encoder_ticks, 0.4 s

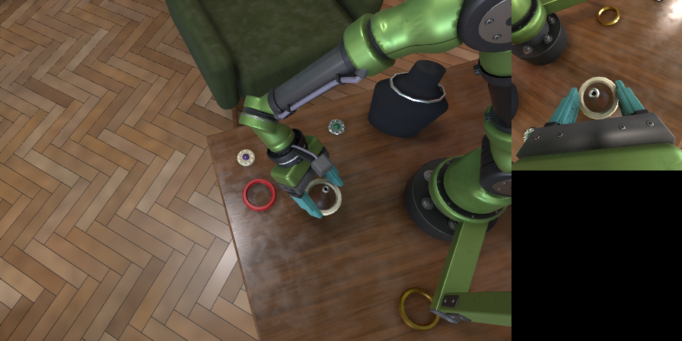R joints -11 29 8 112 -14 91 -8, 232 135 86, -64 8 -76, 12 99 0, 66. Camera 230 342 675, 23 -30 -93, -88 -48 -6
1921,2375,2136,3326,1890,3085,1953,66

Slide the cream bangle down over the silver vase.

1913,2467,2127,3332,1937,2961,1978,50
